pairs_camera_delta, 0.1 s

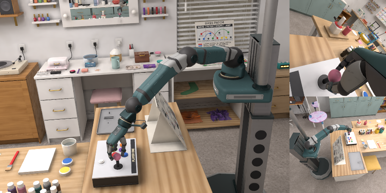R -123 264 1337, 4 91 41, -81 27 -52, 22, tips 17 21 125, 14 73 125, 7 44 69. Base. Camera 899, -5 -91 -41

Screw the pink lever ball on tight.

position x=+0 y=+0 z=+0 rotation rx=+0.0 ry=+0.0 rz=-0.1 grip=-4 thumb thumb_x=-17 thumb_y=+4 thumb_z=+0 index index_x=+17 index_y=-5 index_z=+0 middle middle_x=+0 middle_y=+0 middle_z=-1
